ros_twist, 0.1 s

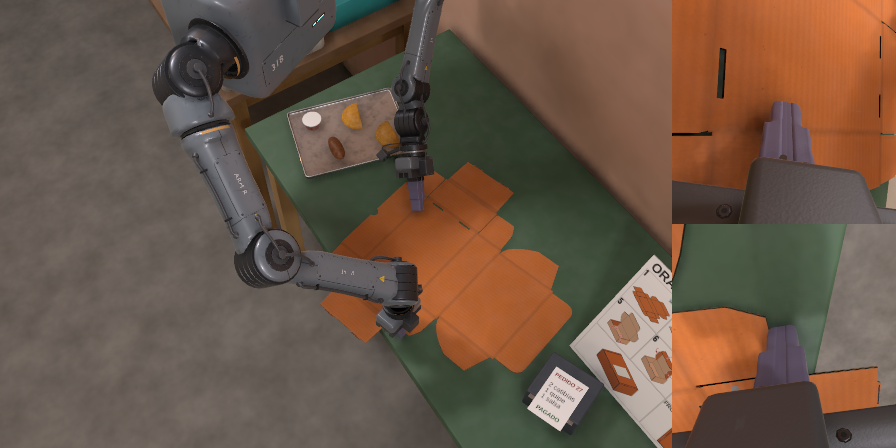R 446 -205 12, 0 0 -100, -16 -99 0, 0. L 308 102 20, 48 -62 -62, -24 -77 59, 0. Base. Camera 823 -812 1618, -35 40 -85, 82 57 -7

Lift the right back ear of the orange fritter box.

right_twist: {linear: {x: -0.003, y: 0.041, z: -0.004}, angular: {x: 0.00, y: 0.00, z: 0.00}}
right_gripper: {position: 0.000}
left_twist: {linear: {x: 0.000, y: 0.000, z: 0.000}, angular: {x: 0.00, y: 0.00, z: 0.00}}
left_gripper: {position: 0.000}
cmd_vel: {linear: {x: 0.000, y: 0.000}, angular: {z: 0.00}}
